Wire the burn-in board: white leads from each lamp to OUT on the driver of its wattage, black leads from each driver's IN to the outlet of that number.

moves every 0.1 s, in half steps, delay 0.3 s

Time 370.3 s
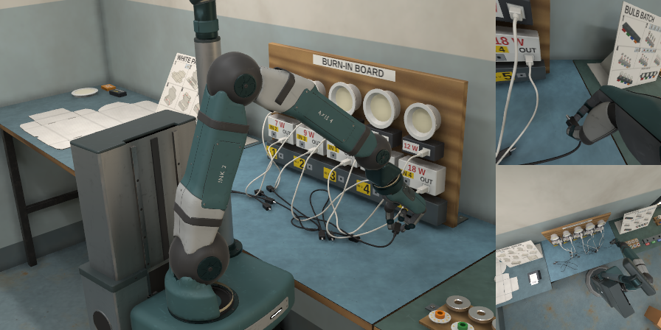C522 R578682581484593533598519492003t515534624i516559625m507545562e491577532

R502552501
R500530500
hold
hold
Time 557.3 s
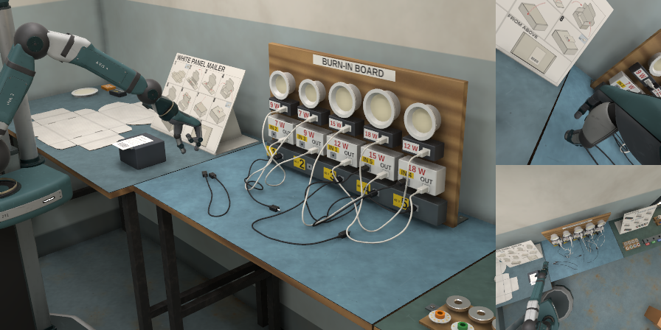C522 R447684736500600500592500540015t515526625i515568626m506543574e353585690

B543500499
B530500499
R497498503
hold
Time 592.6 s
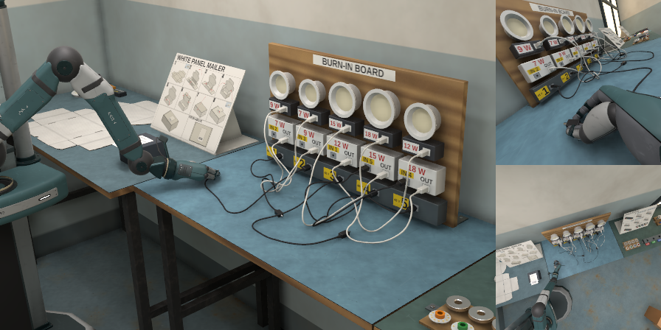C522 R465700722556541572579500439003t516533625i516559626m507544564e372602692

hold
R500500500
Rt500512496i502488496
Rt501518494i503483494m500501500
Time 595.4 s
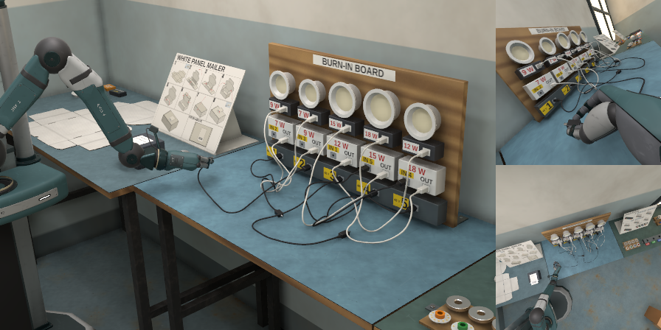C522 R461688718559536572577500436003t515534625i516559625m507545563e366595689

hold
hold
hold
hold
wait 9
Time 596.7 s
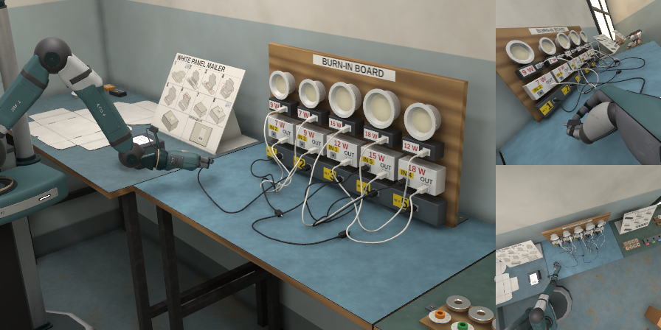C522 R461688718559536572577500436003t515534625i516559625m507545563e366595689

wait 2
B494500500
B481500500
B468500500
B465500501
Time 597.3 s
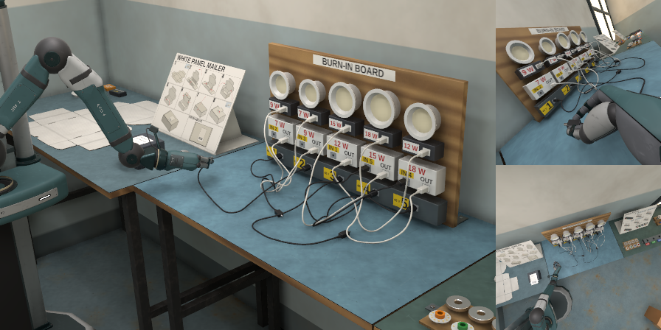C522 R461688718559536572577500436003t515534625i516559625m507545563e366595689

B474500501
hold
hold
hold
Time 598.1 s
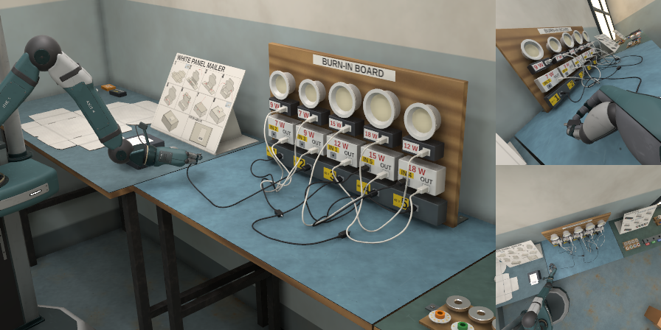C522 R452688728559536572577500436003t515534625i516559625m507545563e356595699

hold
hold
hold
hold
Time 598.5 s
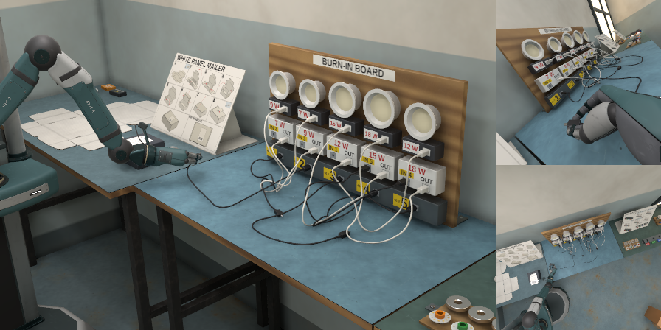C522 R452688728559536572577500437003t515534625i516559625m507545563e356595699

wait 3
R542484496500502513500
R586468493499506525500
R607458488499508532500
R607458486499508532500
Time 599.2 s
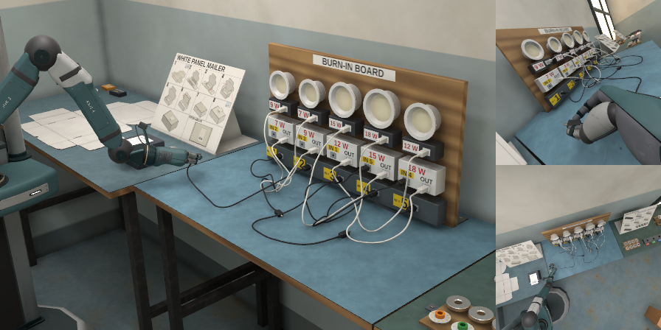C522 R452688728559536572577500437003t515534625i516559625m507545563e356595699

R607458486499508532500
R606462486499506532500
R598466489498506527500
R592472494498504523500
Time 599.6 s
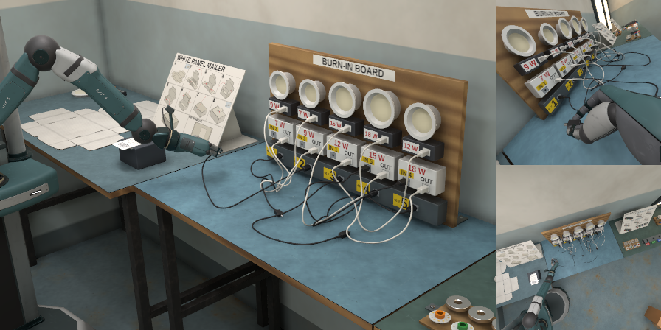C522 R471681727554547570573515433003t515534625i516559625m507545563e357595697

R581484500499502515500
R570494507501502509500
R560502511
R550504514500498500500
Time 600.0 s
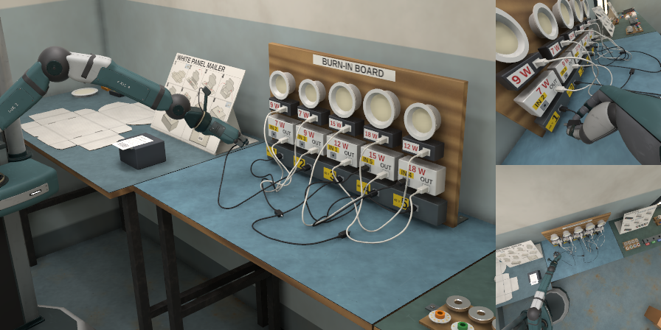C522 R491675726546558567566528431003t515534625i516559625m507545563e366605697

R539504516
R527500514
R514500509
hold
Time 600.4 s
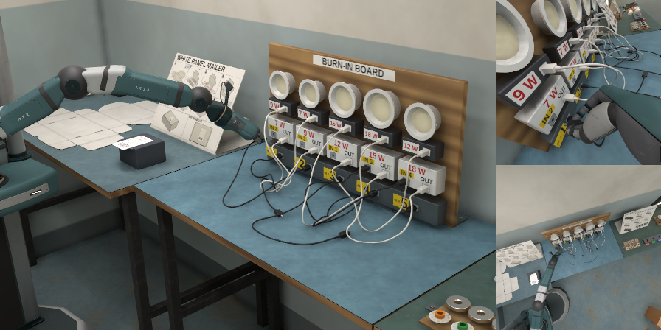C522 R504675728543560567565531430003t515534625i516559625m507545563e375618699

hold
hold
hold
hold
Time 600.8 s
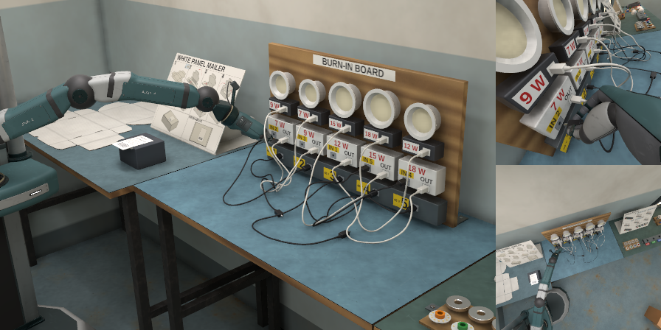C522 R508675731543560567565531431003t515534625i516559625m507545563e378624700

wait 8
R500498500
R506496502497498501500
R509496503496496505500
R509498505
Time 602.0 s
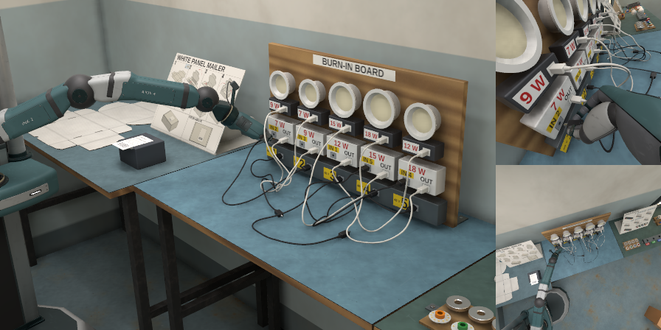C522 R508675731543560567565531431003t515534625i516559625m507545563e378624700

R507498505
R503498503
R503500503
R503500503
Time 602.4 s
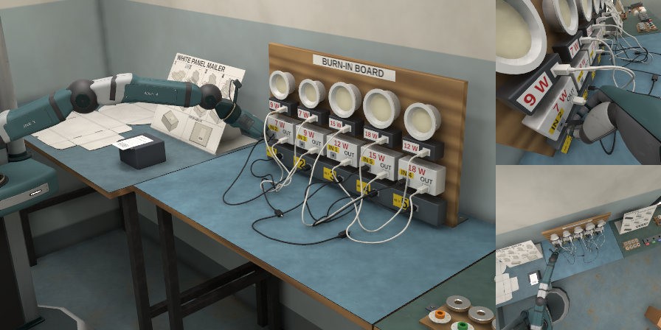C522 R509675731541562567566531431003t515534625i516559625m507545563e379628700

R503500503
R503500503498498499500
R503498503
R503498503500500500500
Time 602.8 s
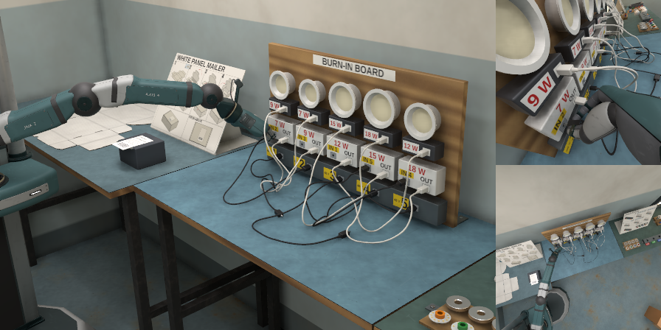C522 R510674732541562567566531431003t515534625i516559625m507545563e380630701

R501500503
hold
hold
hold
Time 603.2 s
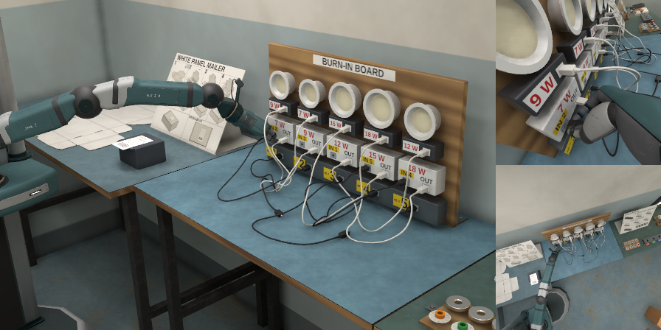C522 R510674732540562567567530432003t514534625i516559625m507545563e381632701

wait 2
R501500498t504528488i505473488
R501502496t504531486i506470486
Ri506470485
Rt505531486
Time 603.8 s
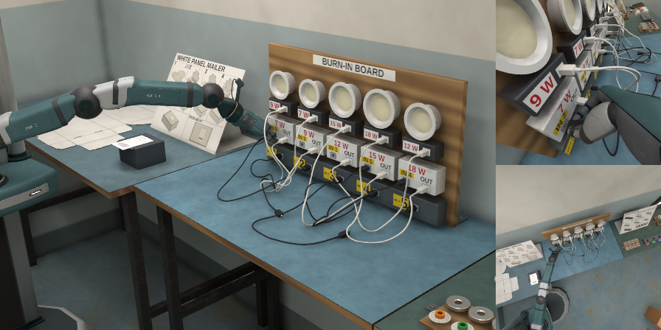C522 R510674732541562567566531432003t514534624i516559625m507545563e381632701

R498500506i506470485
R496500511500498500500
R495500513
R497500514
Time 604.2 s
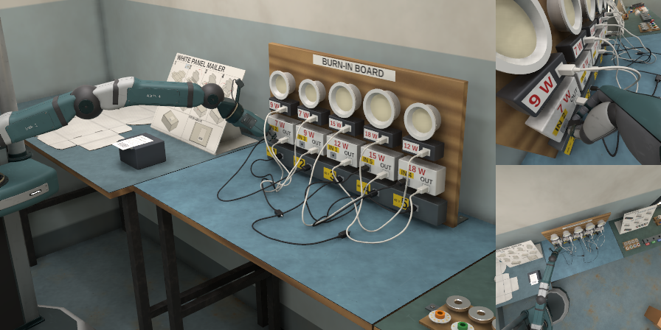C522 R511675732541562567566531432002t514534624i516559625m507545563e381632701

R497500514
R498502516500498500500
R497500520
R497500520
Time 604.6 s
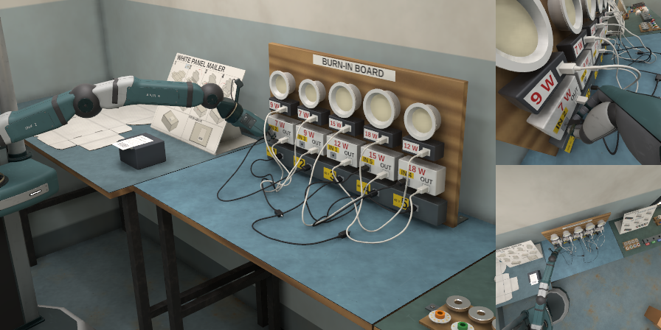C522 R510675733540562567567531432002t515535624i516559626m507545563e380631701

hold
Rt502528487
hold
R500498511
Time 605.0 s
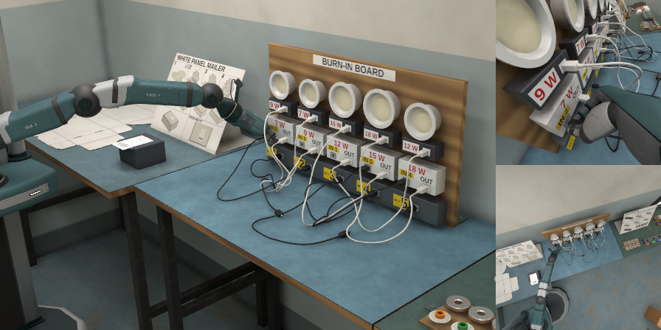C522 R509675734540562568567531432001t517536624i515561626m507545563e380631702

hold
hold
hold
R505496515t500527488i507467484
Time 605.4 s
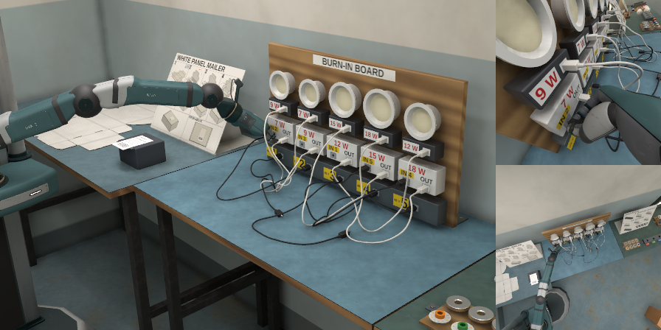C522 R510675735540562568567531432001t517537624i515561626m507545563e380631702

R510496519
R511498523499496497500
R508500524
R506502524t505528487
R506502524
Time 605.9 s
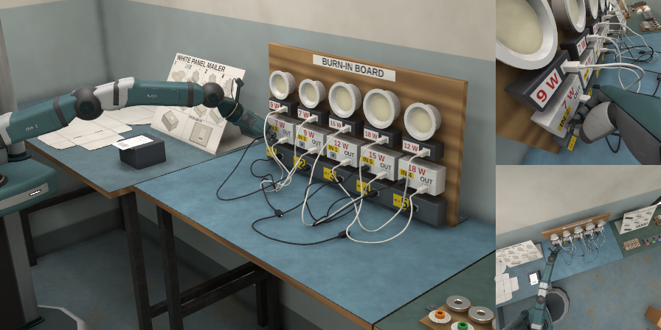C522 R510675735540562568567531432001t516537624i515561626m507545563e381634702

R507502526
R509502529501498498500
hold
R508502531
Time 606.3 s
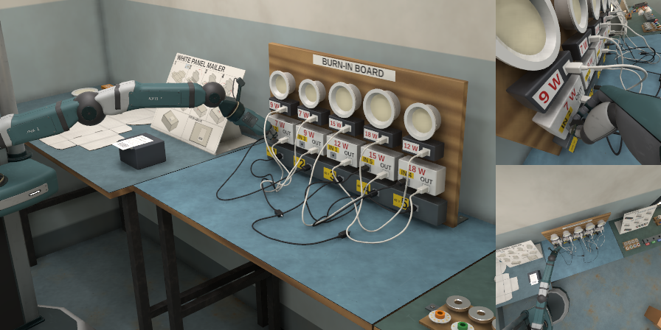C522 R511674735539563568567530433001t512537623i515561626m507545563e382638702

R507502533
hold
hold
hold
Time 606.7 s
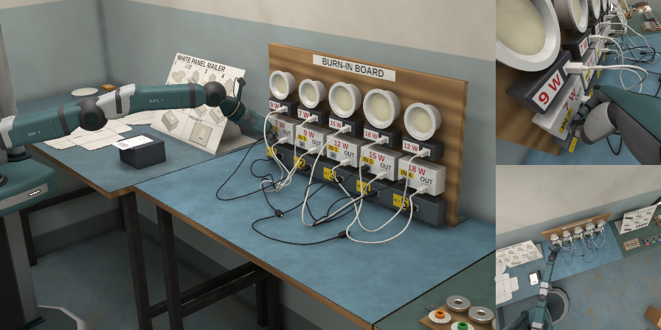C522 R511674735539563567567531433001t511536623i515560626m507545563e383642702

hold
hold
R507502533
R508502531
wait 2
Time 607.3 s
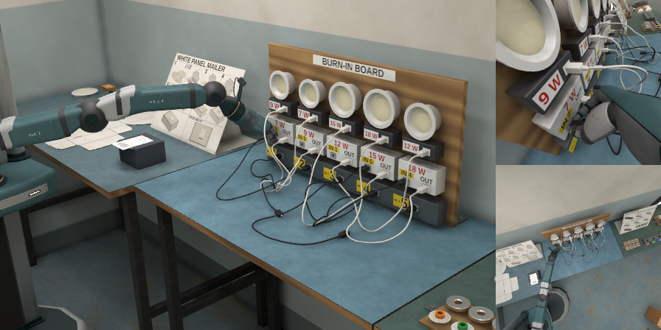C522 R511674735538563567567531433001t511536623i515560626m507545563e383643702

R505500517501498496500t506523492i505475490
R499500502501500496500t502508498i502491498
R493500495503504497500t500499500i500501500
R484502492505506498500t500497500i500503500
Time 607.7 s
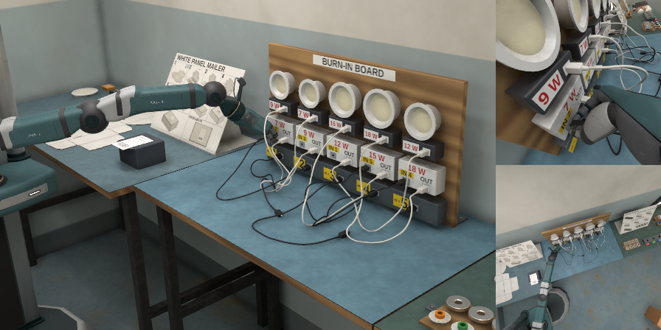C522 R511674735538563567567531433001t511536623i515560626m507545563e383644702

R479506488511510500500t499495499i499504499
R477506483515516501500t502494500i500504499m500498503
R479508482518518504500t503495500m500499503
R480508486518516504500i500501500m499499508
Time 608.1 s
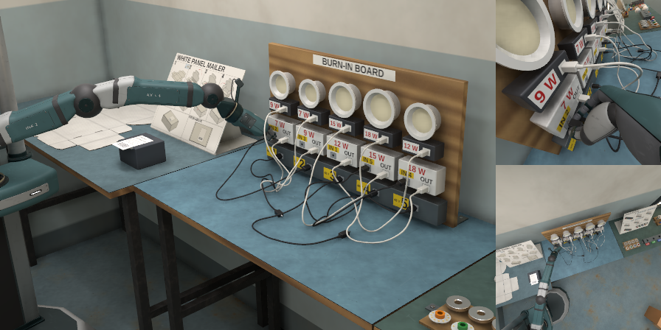C522 R510675734541560568565532431006t511533624i515563626m507545563e380631702

R486504493512510502500t502499501
Ri500499500m500500504
R499500502m500500502
R499500504m500500502
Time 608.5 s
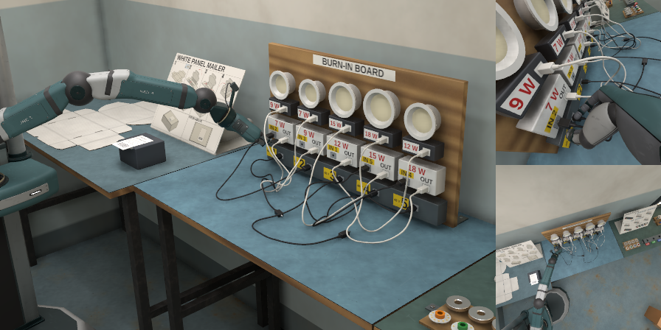C522 R506676730549553569556542429012t514528624i515567625m506543569e376622700

R499500504
Rm500500502
hold
hold
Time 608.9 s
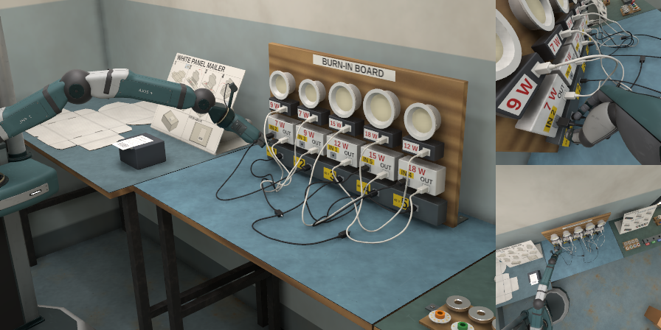C522 R505676731549553569555543428012t515528625i515566625m506543572e376620700

Rt500506500i500495500
hold
Rt500506500i500495500
Rt500501500i500498500
Rt501509497i501491497m500501499
Rt500502500i500497500m500501500
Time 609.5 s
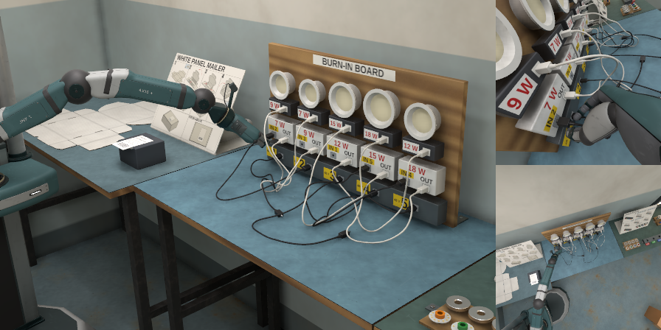C522 R505676731549553569555543429006t515532625i515563626m506543574e376620700

Rt501508498i501493498m500500499
Rt501514495i502487495m500500497
Rt500498501i500502501m500500501
Rt499495501
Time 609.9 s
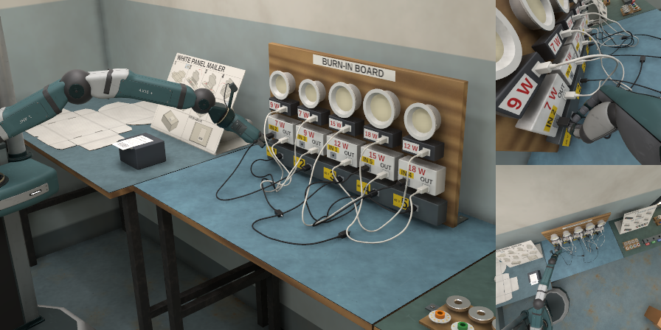C522 R505676731549553569555543429000t515537624i516557624m506544573e376620700

Ri499504501
R502500501
R505500504t500499500i500501500
R505498504t500501500i500499500
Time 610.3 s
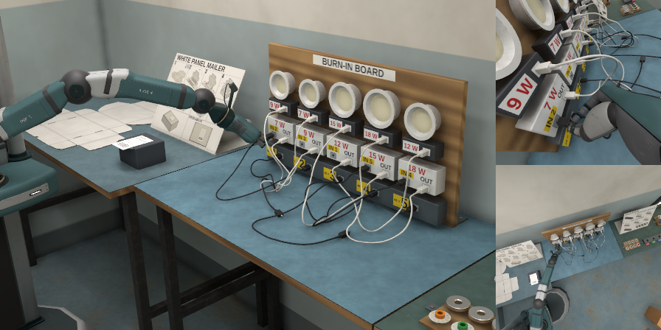C522 R505676731549553569555543429000t515538624i516557625m507544573e376620700

R502496505i500499500
R504496508t501503499i501497499
R505498508t501507498i501493498m500500498
R507498509500498500500m500500497
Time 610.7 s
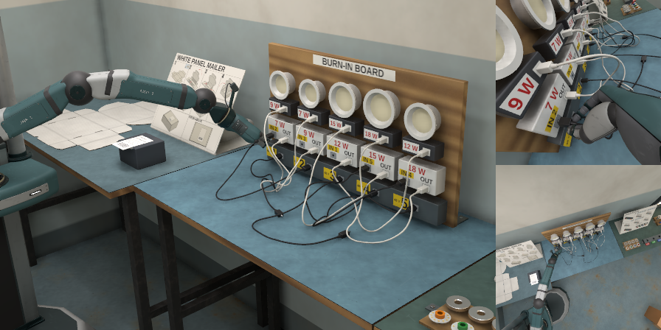C522 R506676731549553569555543429001t515535624i516559625m507544574e376621700

R508500512m500500497
R508500512m500500497
R509500516m500500497
Rm500500497
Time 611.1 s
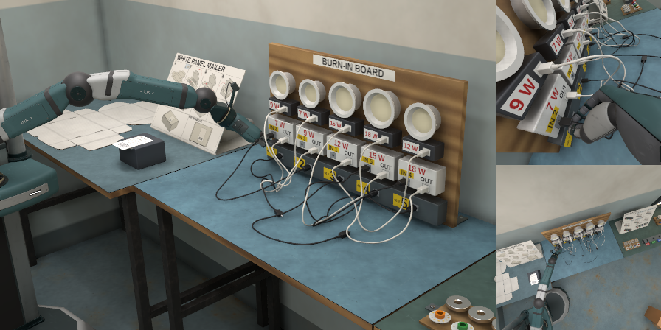C522 R506676731548553570555543429000t514537624i516559625m507544573e377622700

R508500518m500500497
Rm500500497
hold
R506498517m500500498
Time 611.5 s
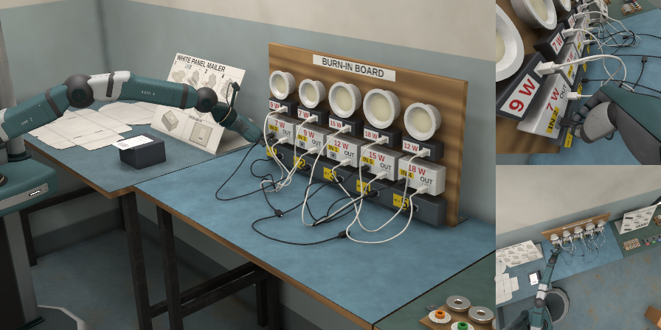C522 R507676731548553570555543429000t513537624i516560626m507544569e377624700

hold
hold
hold
R507500515
hold
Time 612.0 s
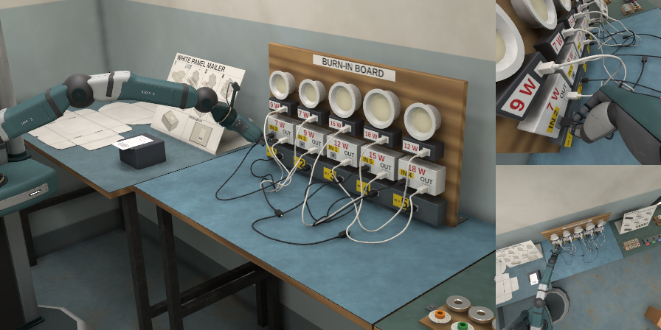C522 R507676731548553570555543429000t513538623i515561626m507544566e377623701

hold
R508498518
R508496520
R508494520
R508494520
R506494519
R503498514
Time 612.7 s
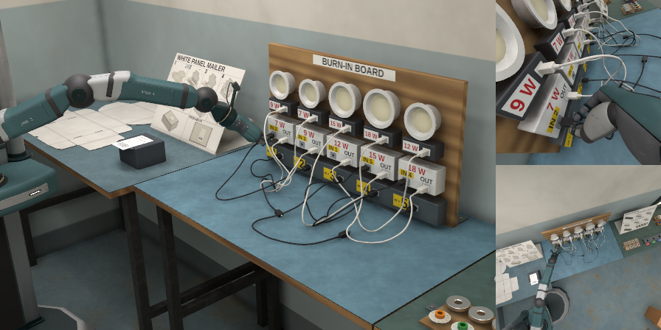C522 R507676732548553570555543429000t512538623i515561626m507544566e377624701

R501498513501498498500
R501498513m500500499
hold
R505500510
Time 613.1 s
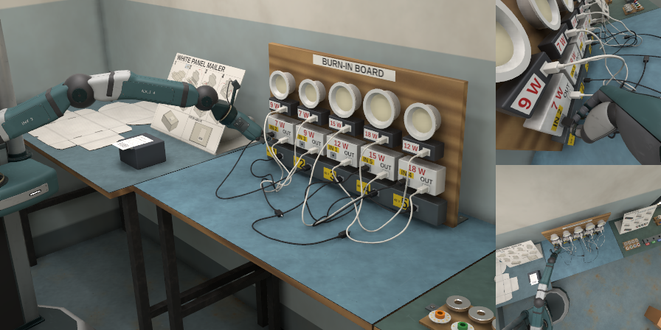C522 R507675733548553570556543429000t511539623i515560626m507544565e377624701

Rt504502500
hold
Rm500500501
Ri501492498
hold
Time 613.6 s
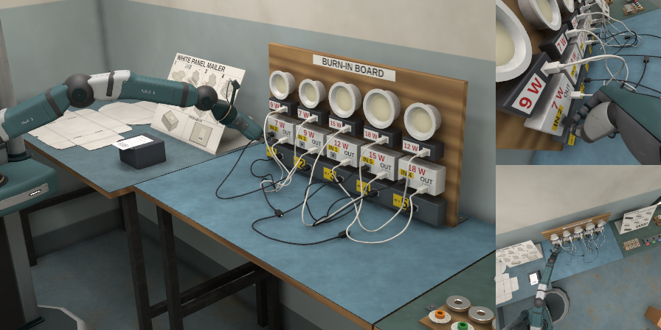C522 R507675733548553570556543429000t511539623i515561626m507544565e377624701

Rt504502500
Rt504501500i501492498
Ri501493498m500500501
Rm500500502
Rt504500500
Rt504502500i501491498
R504502508t504504499i501489497m500500499
Rt504506499i502488497m500500498
R506502507t504505499m500500497
Rt504504499i501490497
R506504507t504503500i501492498
Rt504501500i501493498m499500501
Ri501494498m499500502
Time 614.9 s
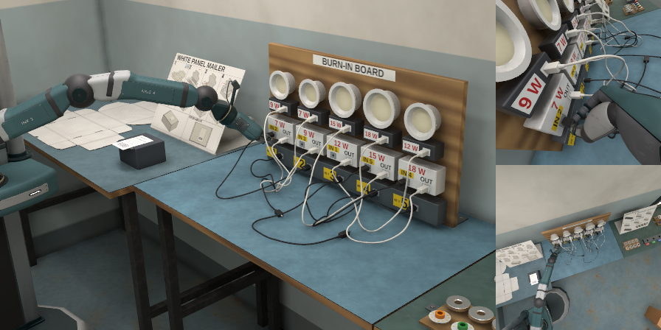C522 R507675733548553570556543429000t511539623i515560626m507544565e377624701

Rt505501500i501495498m500500503
Ri501496499m500500504
Rt505503500i501494499
Rt505506499i502490497m500500501
